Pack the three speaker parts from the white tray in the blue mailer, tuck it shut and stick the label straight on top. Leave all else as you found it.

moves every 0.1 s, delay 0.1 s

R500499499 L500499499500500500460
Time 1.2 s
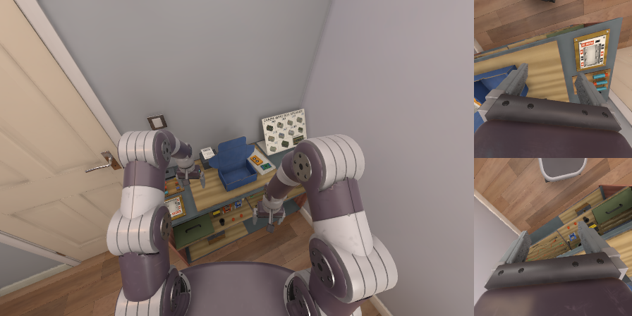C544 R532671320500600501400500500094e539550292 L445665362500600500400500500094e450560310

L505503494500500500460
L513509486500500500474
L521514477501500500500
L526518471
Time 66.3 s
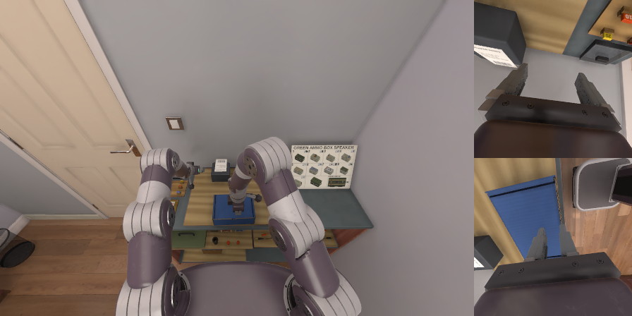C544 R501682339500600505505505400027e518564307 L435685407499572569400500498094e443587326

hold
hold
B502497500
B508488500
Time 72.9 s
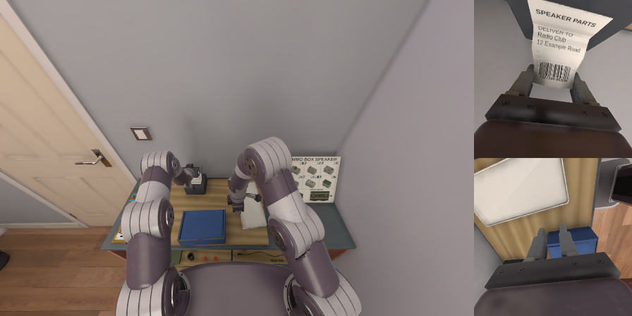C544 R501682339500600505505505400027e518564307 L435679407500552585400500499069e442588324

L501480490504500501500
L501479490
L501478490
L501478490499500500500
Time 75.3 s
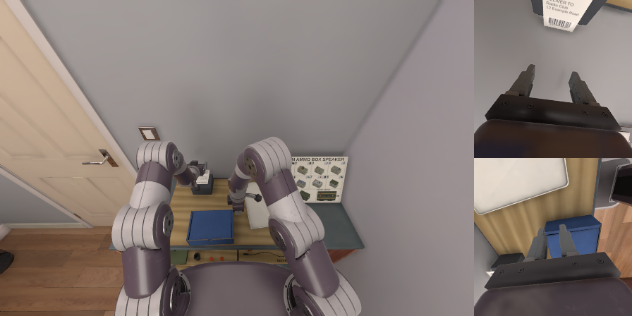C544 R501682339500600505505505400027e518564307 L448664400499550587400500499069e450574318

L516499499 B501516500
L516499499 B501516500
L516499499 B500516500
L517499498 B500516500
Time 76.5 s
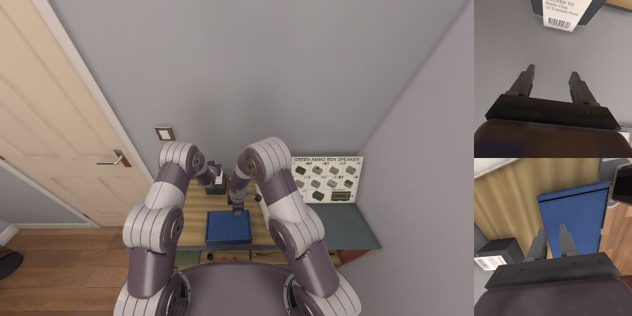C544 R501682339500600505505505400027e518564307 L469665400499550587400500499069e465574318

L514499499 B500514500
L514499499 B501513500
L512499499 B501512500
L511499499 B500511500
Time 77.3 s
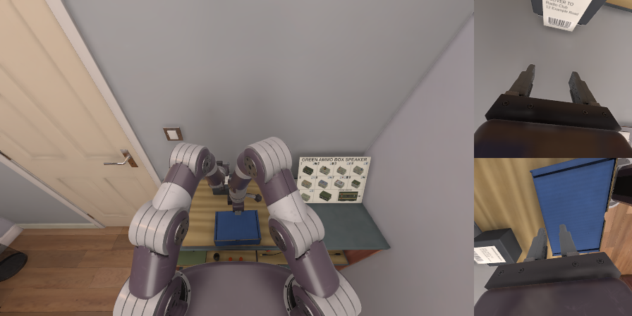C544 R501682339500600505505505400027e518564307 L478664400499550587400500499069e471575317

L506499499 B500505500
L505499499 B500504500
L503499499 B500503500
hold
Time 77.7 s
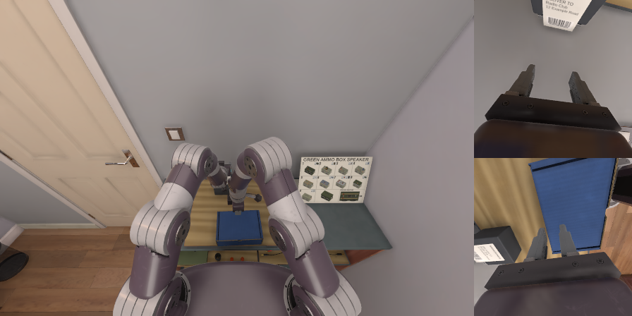C544 R501682339500600505505505400027e518564307 L480664400499550587400500499069e472575317

hold
hold
R508495510501500503509 L501511505496500500526
R515490523502501507500 L501524512491500500500
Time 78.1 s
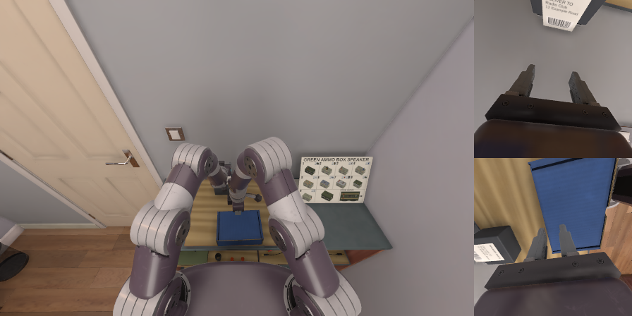C544 R502681341498600505505506400037e520564308 L480666401499552586400500499070e472577318

R519487535502502510500 L501531517488500500500
R519485542503501511500 L501533518488500500500
R515485545504501511500 L500532517488500500500
R509485547504500510500 L500530514490500500500
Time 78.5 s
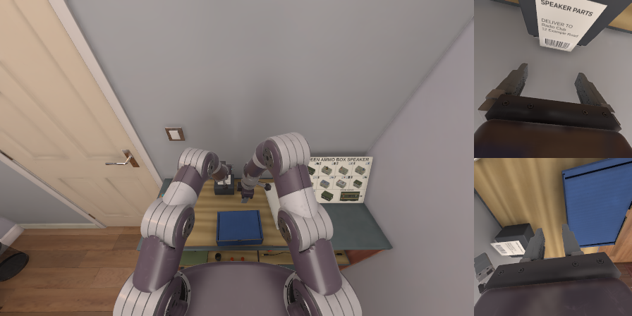C544 R509676358483598509502510401036e531564312 L480681409499566575400499499094e471587324

R502486549504500508500 L500524511494500499500
R497488549504500507500 L500519508497500499500
R492489549504500507500 L499515505499500500500
R489490548504499506500 L499512503
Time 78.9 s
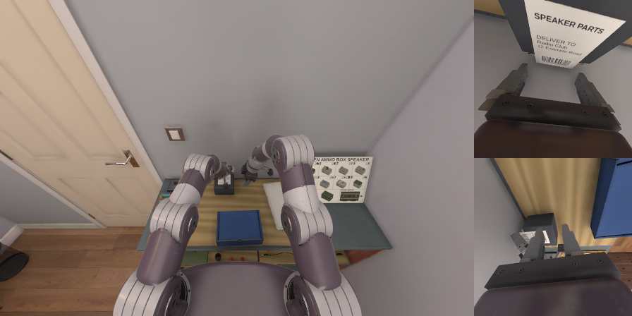C544 R509670380471595514501515401036e536572319 L480691413499571571400500499094e471597328

R489492541504499505500 L500510502
R491494531504500504500 L500508500
R495496516 L500504499
hold
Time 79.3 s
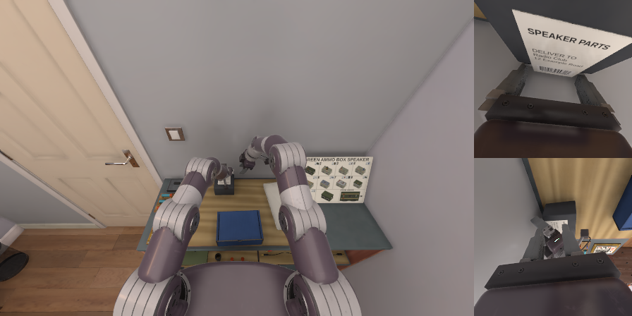C544 R505668394466592517501519402036e536581324 L480695414499571571400500499094e471601328

hold
hold
hold
L499499499500500500497
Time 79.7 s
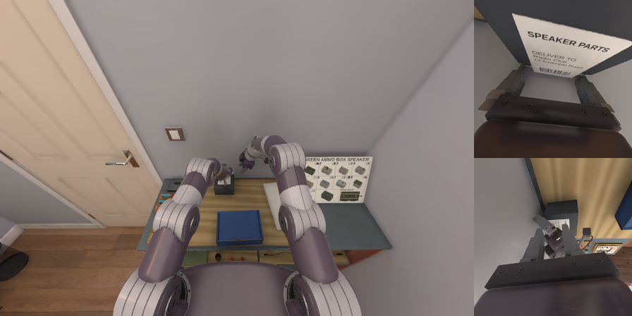C544 R505667394466592518501519402036e536581324 L480695414499571571400500499094e471601329

hold
hold
L500498499500500500497
hold
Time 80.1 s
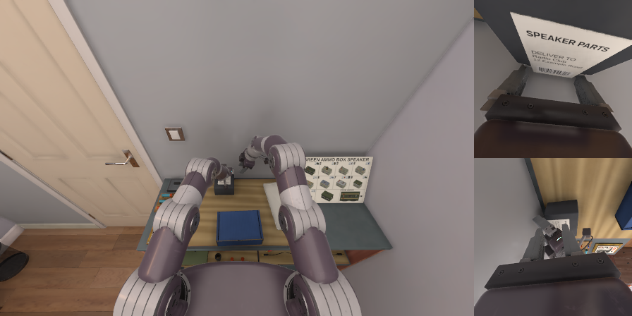C544 R505667394466592518501519402036e536581324 L480694414499571571400500499088e471601328

L500499498500500500497
hold
L500499499500500500497
hold
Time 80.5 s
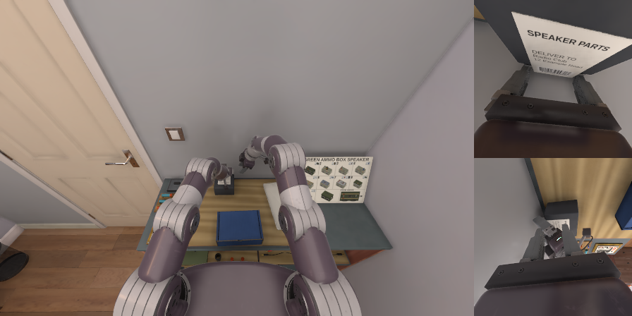C544 R505667394466592518501519402036e536581324 L480694414499571570400500499082e471601329

L499499498500500500497
L499499498
L500499499501500500497
L500499499
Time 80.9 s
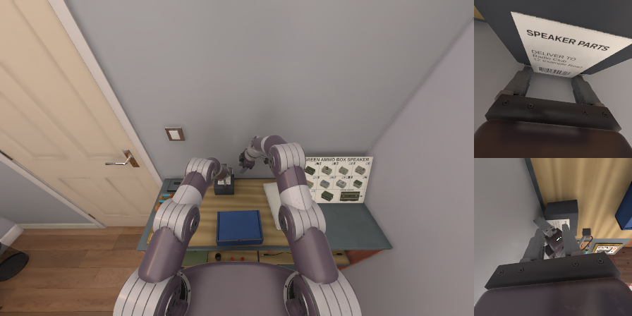C544 R505667394466592518501519402036e536581324 L480694414499571571400500499077e471601329

L500499498500500500497
hold
L500498499500500500497
L500499499
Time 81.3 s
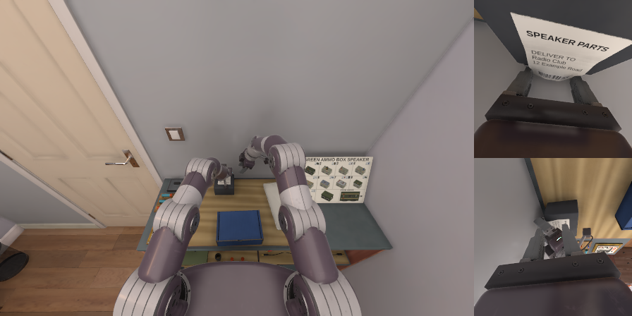C544 R505667394466592518501519402036e536581324 L480694414499571571400499499071e471601328

hold
hold
hold
hold
hold
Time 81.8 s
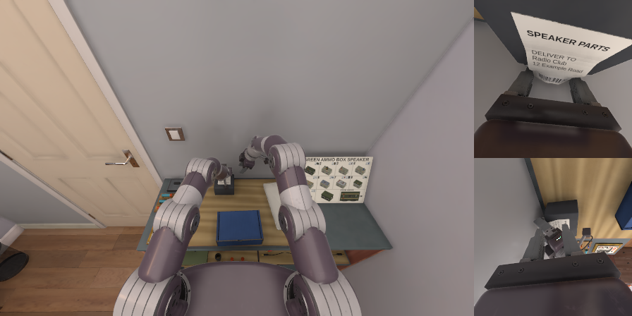C544 R505667394466592518501519402036e536581324 L480694414499571571400500499071e471601328

hold
hold
L498499498
hold
L499498498
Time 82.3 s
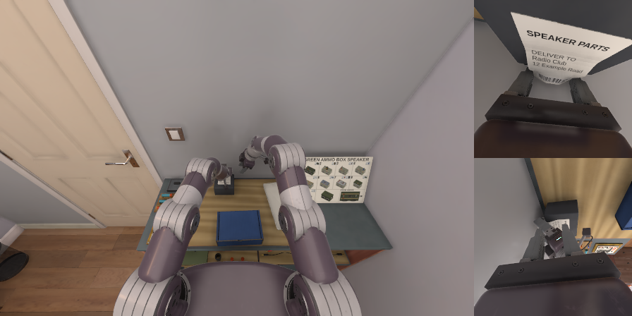C544 R505667394466592518501519402036e536581324 L480694414499571571400500499071e471601328

hold
L500499498
hold
L500496498501500500500
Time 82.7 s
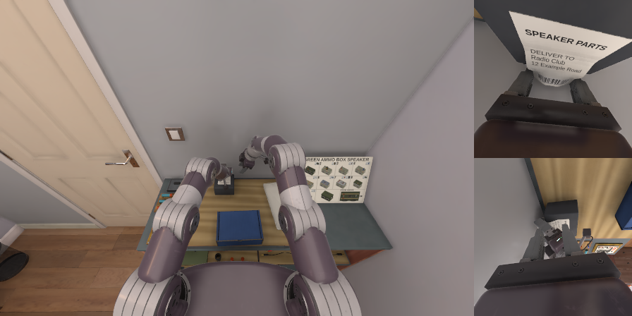C544 R505667394466592518501519402036e536581324 L480694414499571571400500499071e471600328

L499491498502500500500
L499486496505500500500
L499483494509500500500
L500484493513500500500
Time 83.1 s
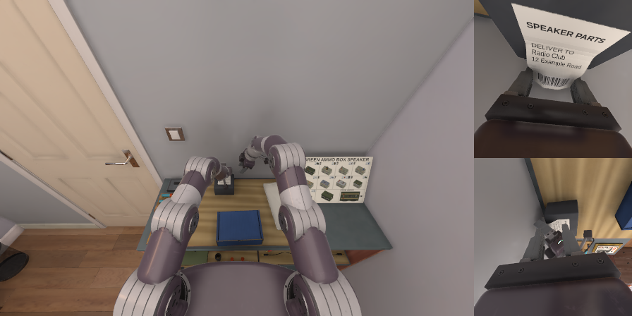C544 R505667394466592518501519402036e536581324 L480690413499567575400500499071e471596327

L500488493516500500500
L500490492518500500500
L500491492518500500500
L500492492518500500500
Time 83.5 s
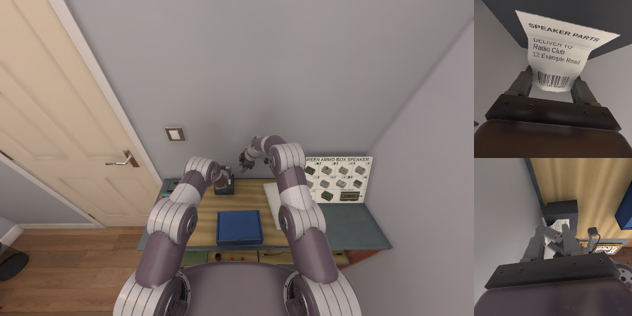C544 R505667394466592518501519402036e536581324 L480685410499547588400500499071e473598325

L500492491519500500500
R494500500 L500492490519500500500
R483501501 L499493490519500500500
R473502502 L499495490517500500500
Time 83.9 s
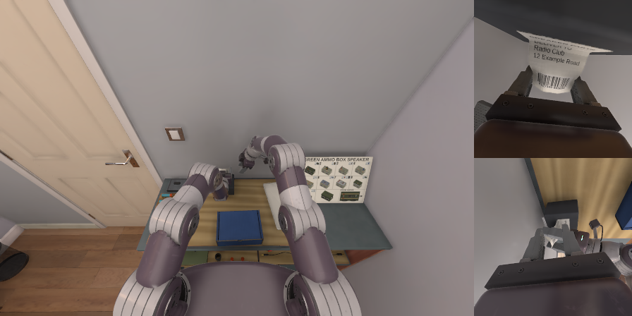C544 R503668395466592518500519402036e534582325 L480682407500522598400500499071e474607325

R465503503 L499495491514500501500
R464503504 L499497494510500501500
R471502503 L500499497
R481501501 L500499498
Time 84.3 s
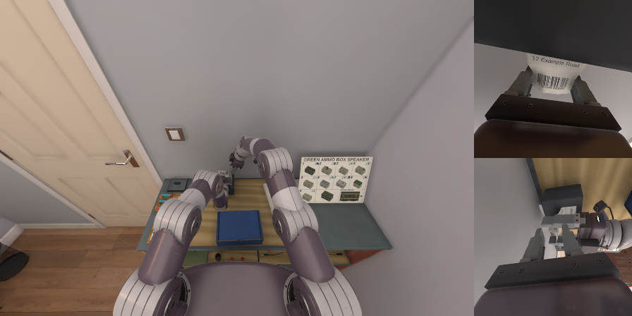C544 R489669396466592517501519402036e527589325 L480681404500504600400500500071e475613325

hold
hold
hold
hold
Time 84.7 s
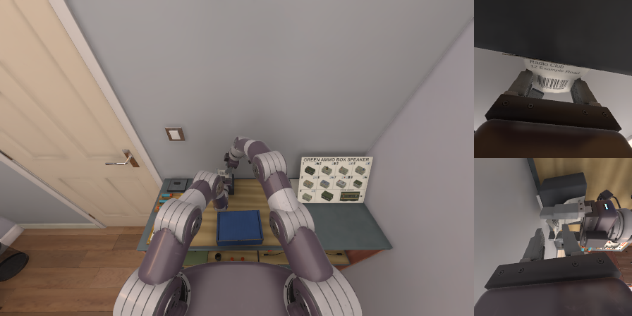C544 R486670397466592518501519402036e525590325 L480680404500504600400500500071e475613325

hold
L500499500
L501499500
hold
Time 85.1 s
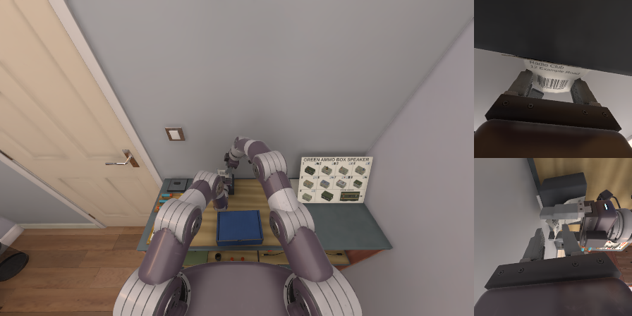C544 R486670397466592518501519402036e525590325 L480681404500504600400500500071e475613325

hold
hold
R494504499
R488509500
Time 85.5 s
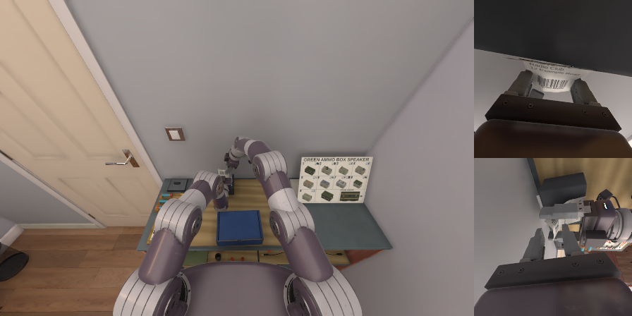C544 R485670397466592518500519402036e525591326 L480681404500504600400500500071e475613325

R489511500
R492511500
R494512500 L500499499
R496511500
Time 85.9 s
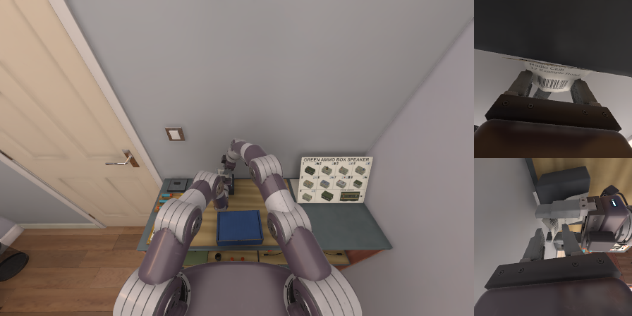C544 R481675397466592518501519402036e522597326 L480681404500504600400500500071e475613325

R498507500
hold
hold
R500498498500500500464
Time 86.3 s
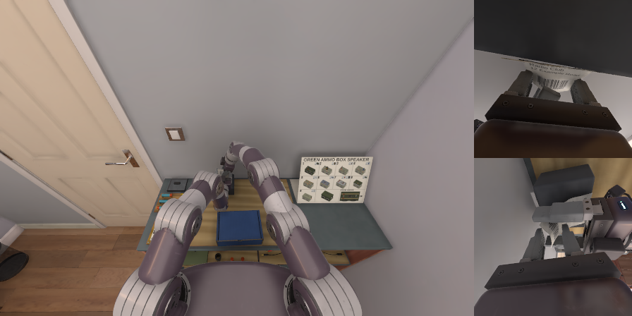C544 R480678398466592518501519402036e522599327 L480681404500504600400500500071e475613325

hold
hold
hold
L500500499500499499500
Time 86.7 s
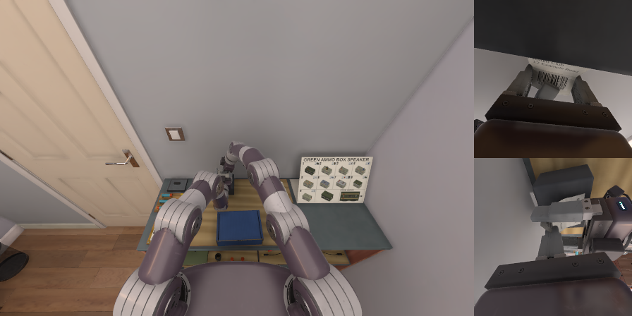C544 R480678398466593517501518402001e522600327 L480680404500503600400499500074e475613325

hold
L499500499499499500496
L499500499499499500509
hold
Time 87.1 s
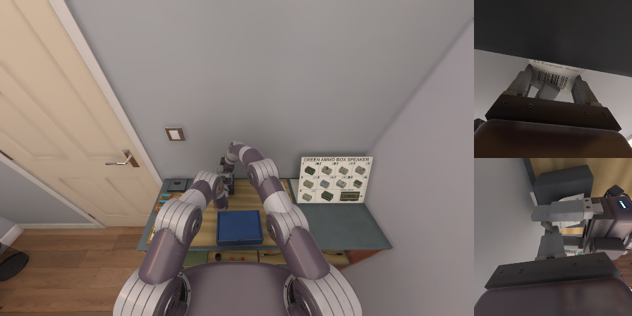C544 R480678398466593517501518402002e522600327 L480680404500503600400499500073e475613325

hold
hold
L500499499500500500500
hold
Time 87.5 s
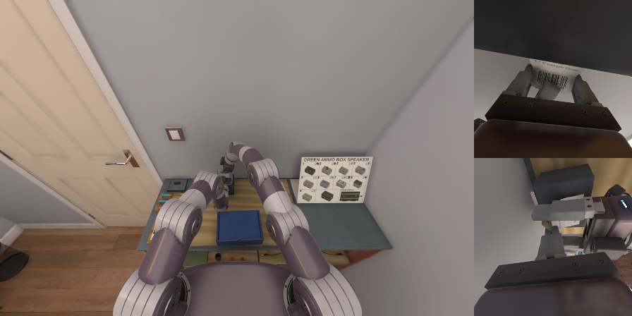C544 R480678398466592517501519402001e522600327 L480680404500503600400499500075e475613325

hold
hold
L500499500500499500513
hold
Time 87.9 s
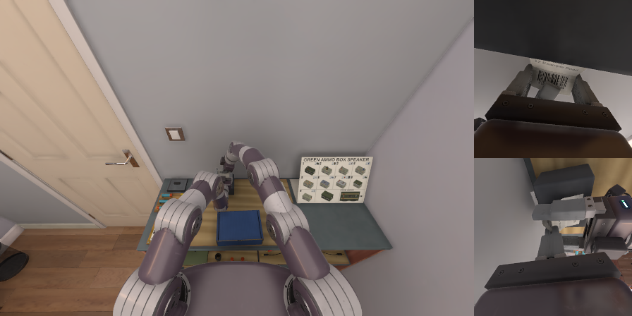C544 R480678398466592517501519402000e522600327 L480680404500503600400499500080e475613325

L500499499
hold
hold
hold
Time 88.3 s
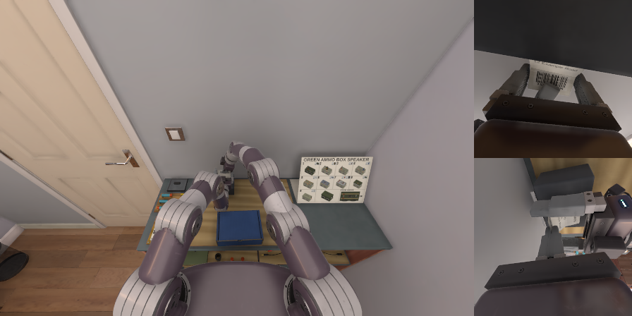C544 R480678398466592518501519402000e522599327 L480680404499503600400499499088e475613325

L499498496498500500500
L497497490495501501500
R501496498 L495495483492502502500
R501487497 L494493478489503504500
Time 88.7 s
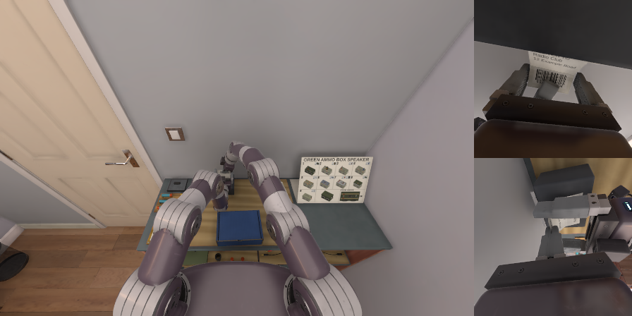C544 R480678398466592517501519402000e522599326 L479680401501508600400498501088e474607324

R502480497 L493492474488503506500
R503477497 L492493472488503507500
R505476496 L492494472488504507500
R507474492500500500500 L493493474488504508500
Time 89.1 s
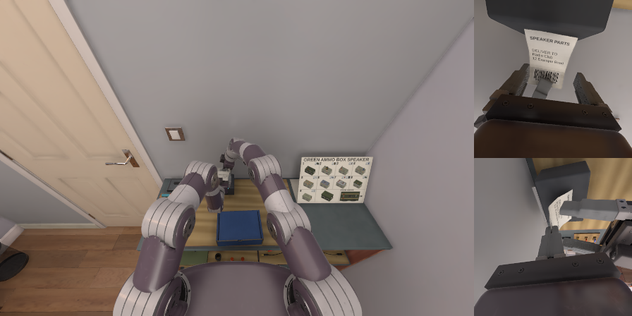C544 R480670397466592518500519402000e523592325 L477677390504526596401490507088e471592321

R510476487499502502500 L494494474488505509500
R511485480496508504500 L495494474488506509500
R510494475493512506500 L495495473488506509460
R509499473492514507500 L494495474488506509460
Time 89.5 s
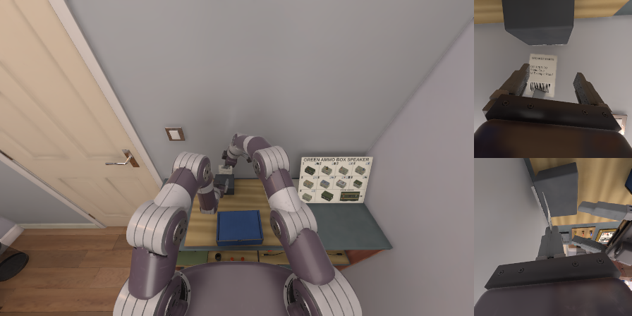C544 R484662391463591517492515401000e526578321 L474675379507544590404479517088e468580316

R508501473492514507500 L495495474488507509460
R508502474492514507500 L495496474488507509475
R508502474491515507500 L496497474489508509500
R508502474491515508500 L496497475489509509500
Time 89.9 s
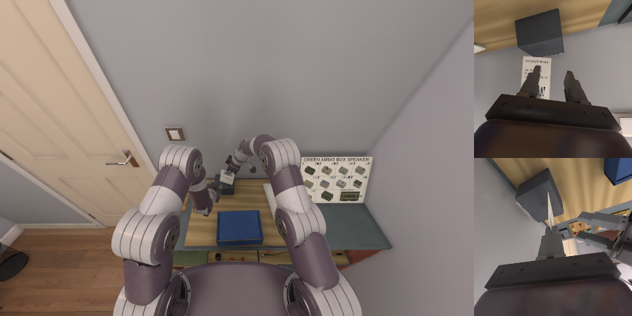C544 R488663380457589515469501405000e530570317 L472673368509560580410471531048e465569310

R508501475492514508500 L497498475488509509500
R508501475492514507500 L497499475488509509500
R508502474492514507500 L498499476489510509500
R507502474492514508500 L499499476489511509500
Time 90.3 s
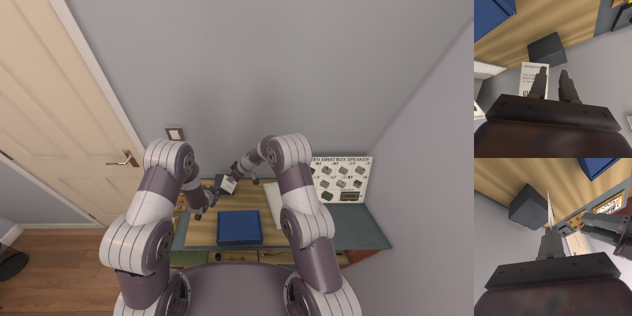C544 R491664369450585515450485415000e533564314 L470673357510574567419466549027e463561305

R507501475492514508500 L499500477489511509500
R508501475492514507500 L499501478489511509500
R508502475492514507500 L500502478489511509500
R507502475492514508500 L502502479489512508500
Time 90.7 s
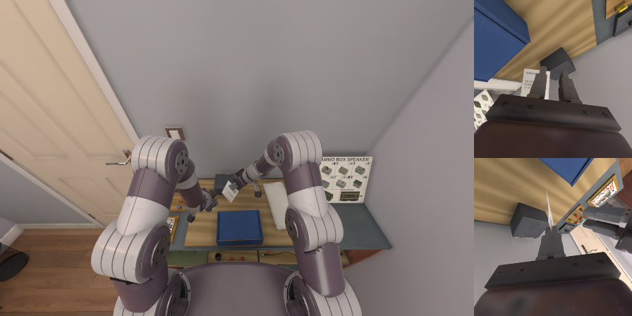C544 R495665358444581517435469430000e536561311 L470673347509585552434466567027e462556300

R508502475492514508500 L503503479488513508500
R508502475491515507500 L503504480488513508500
R508502475491515507500 L504505481489513507500
R508501475492514508500 L504506482489514506500
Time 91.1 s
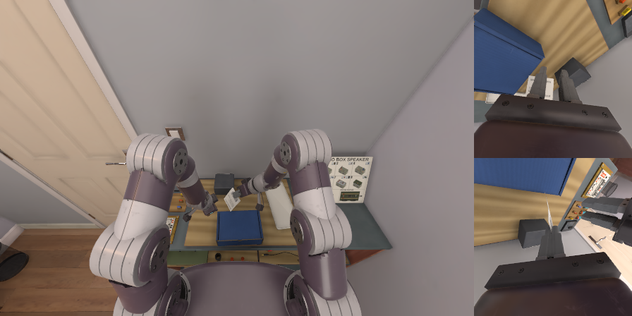C544 R498666348439576520426454451000e539559309 L471675339507593535452472584027e464555299

R507501476493514508500 L505506483489514506500
R507502476492514507500 L507507483488514505500
R508502475492514507500e507503497 L509508484488514505500e505503504
R508502475492514508500e507504498 L510509486489515505500e511506512
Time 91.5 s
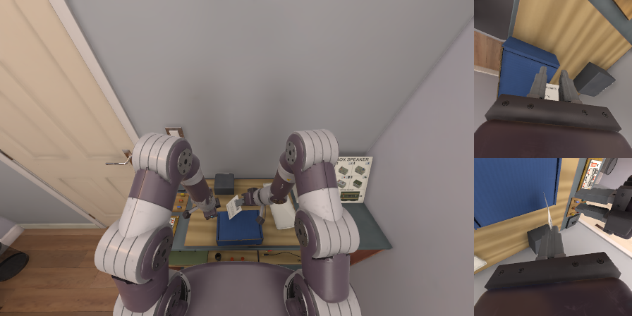C544 R502667338435572525424441474000e542559308 L473678332504598517474485595027e466556301

R507501477492513508500 L510509487489514504500e512508512
R506501481494511506500 L509508489491511503500
R504502486496508504500 L506506492494508502500
R501500493 L502502496497504501500
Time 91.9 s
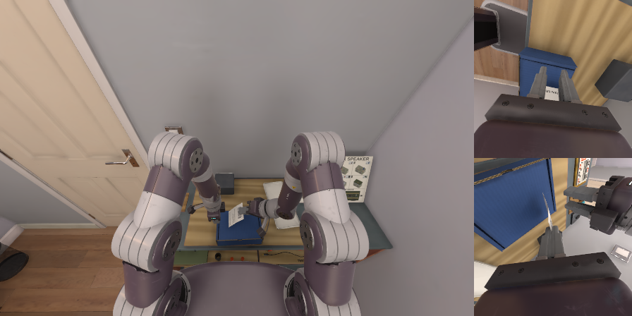C544 R505667329433568531428431494000e544559308 L477681327500600502493498600027e471558304

hold
R500499499499500500500
hold
hold
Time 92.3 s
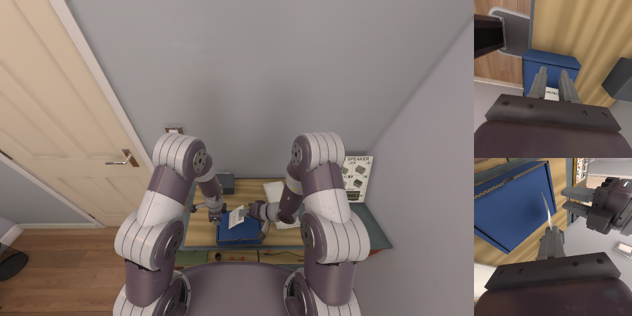C544 R505667328433568531428430497000e545559308 L478682326500600500495500600027e471558305

R497508498
R495516498e495517509 Le500500501
R498517499e498518509
R503515500e504517507 Le500501501
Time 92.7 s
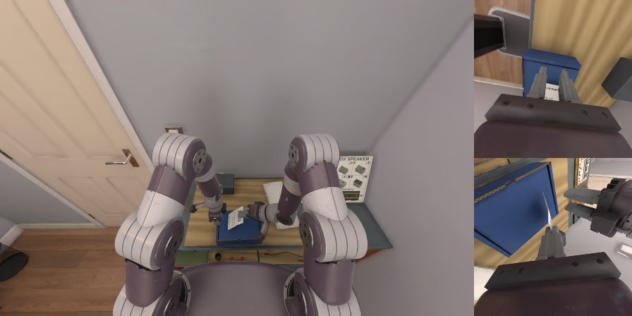C544 R504672328433568531428430497000e543565311 L478681327500600500495500600027e471558305

R508514499501500501500e510517508 Le500500502
R511513499
R510513499500500501500 L501500499
R509513500500500501500
